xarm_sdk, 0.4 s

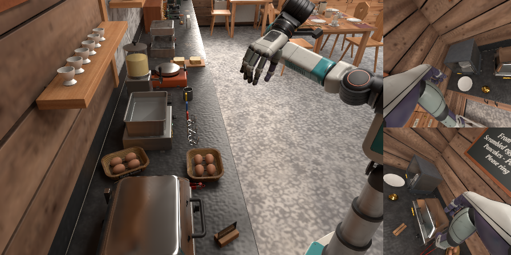R 335 -396 1475, 18 -7 -98, 98 -12 19, 53, tips 15 13 122, 21 80 123, 4 80 123, -12 81 120, -28 86 105. L 522 -9 1595, 0 0 -100, -100 0 0, 93, tips 15 10 122, 21 -103 119, 4 -105 123, -13 -106 119, -28 -101 98. Camera 1013 -53 1819, -60 -55 -58, -67 74 -1
right.set_servo_cartesian([335.3, -395.7, 1475.0, 169.1, 2.8, 82.7])
right.set_gripper_position(482)
right.move_thumb(15.0, 12.5, 122.2)
right.move_index(21.2, 80.2, 123.3)
right.move_middle(4.0, 80.5, 123.1)
right.move_ring(-12.5, 81.2, 119.8)
right.move_little(-28.0, 85.8, 105.2)
left.set_servo_cartesian([522.1, -8.8, 1595.5, 179.9, 0.0, -90.0])
left.set_gripper_position(850)
left.move_thumb(15.0, 9.7, 122.0)
left.move_index(21.3, -103.4, 119.1)
left.move_middle(4.0, -104.9, 122.9)
left.move_ring(-12.6, -105.6, 119.4)
left.move_little(-28.4, -101.5, 98.4)

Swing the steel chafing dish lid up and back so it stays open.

right.set_servo_cartesian([374.1, -408.5, 1411.1, 161.0, 4.2, 77.0])
right.set_gripper_position(366)
right.move_thumb(15.1, 19.0, 121.3)
right.move_index(21.2, 72.9, 122.1)
right.move_middle(4.0, 74.9, 122.1)
right.move_ring(-12.5, 75.2, 119.8)
right.move_little(-27.9, 77.2, 106.9)
left.set_servo_cartesian([520.9, -8.1, 1595.9, 180.0, 0.0, -90.0])
